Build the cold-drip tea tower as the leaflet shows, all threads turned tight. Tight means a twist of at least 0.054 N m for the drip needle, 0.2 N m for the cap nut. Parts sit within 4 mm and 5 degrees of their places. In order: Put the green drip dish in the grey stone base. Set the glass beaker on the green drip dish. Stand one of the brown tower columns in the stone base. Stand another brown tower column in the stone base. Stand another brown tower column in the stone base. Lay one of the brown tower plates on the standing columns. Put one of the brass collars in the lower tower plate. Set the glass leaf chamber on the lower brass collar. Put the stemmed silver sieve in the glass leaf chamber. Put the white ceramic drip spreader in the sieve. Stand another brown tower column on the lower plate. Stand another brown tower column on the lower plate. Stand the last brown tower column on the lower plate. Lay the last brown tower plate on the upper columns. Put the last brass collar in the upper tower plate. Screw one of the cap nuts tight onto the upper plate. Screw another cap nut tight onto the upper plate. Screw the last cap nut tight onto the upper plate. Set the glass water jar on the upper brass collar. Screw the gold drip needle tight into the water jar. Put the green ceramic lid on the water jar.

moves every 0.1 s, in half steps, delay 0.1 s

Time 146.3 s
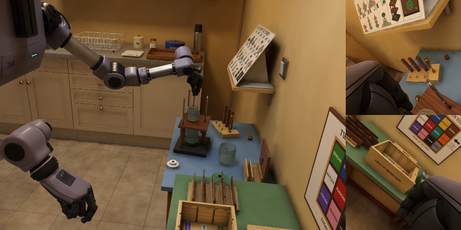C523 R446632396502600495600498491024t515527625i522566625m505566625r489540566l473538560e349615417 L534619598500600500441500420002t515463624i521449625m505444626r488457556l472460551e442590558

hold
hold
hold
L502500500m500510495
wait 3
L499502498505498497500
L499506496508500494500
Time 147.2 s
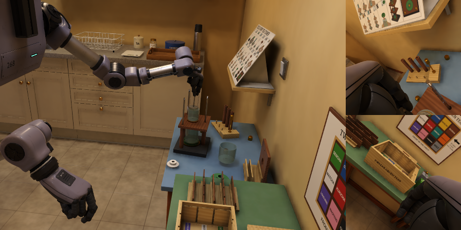C523 R446632396502600495600498491024t515527625i522566625m505566625r489540566l473538560e349615417 L534619598500600500441500420002t515463624i521449625m505444625r488457556l472460551e442590558

hold
L500502500500500498500
L502504500
L500510500
L498514500
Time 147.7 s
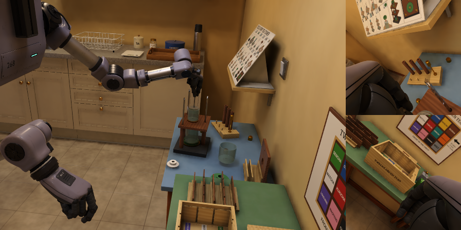C523 R446632396502600495600498491024t515527625i522566625m505566625r489540566l473538560e349615417 L534620597503600503441504419002t515463624i521449625m505444625r488457556l472460551e440592557

L500512500
hold
hold
hold
L500500500
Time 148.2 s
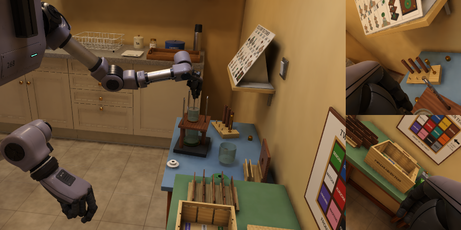C523 R446632396502600495600498491024t515527625i522566625m505566625r489540566l473538560e349615417 L534622597503600503441504419002t515463624i521449625m505444625r488457556l472460551e440592557

L500504500
L500522502
L500540502
L498548500
L500540500
L500534500
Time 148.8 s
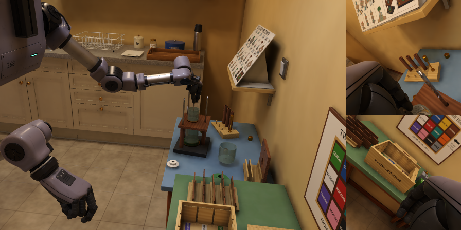C523 R446632396502600495600498491024t515527625i522566625m505566625r489540566l473538560e349615417 L534629597503600503441504419002t515463624i521449625m505444625r488457556l472460551e439593556

L500528500
L500516500
hold
hold
hold
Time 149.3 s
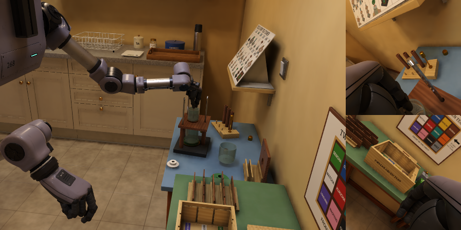C523 R446632396502600495600498491024t515527625i522566625m505566625r489540566l473538560e349615417 L534635597503600503441504419002t515464624i521449625m505444625r488457556l472460551e439594555

Lt500494498i500502499m500505498
Lt500501500i500501500m500501500
Li500499500m500499500
Li500499500
Lt500500499i500498500m500499500
Lt500501500i500498500m500499500
Lt500505500i501494500m500495499
Lt500507500i501489500m500493499r500502504l500501504
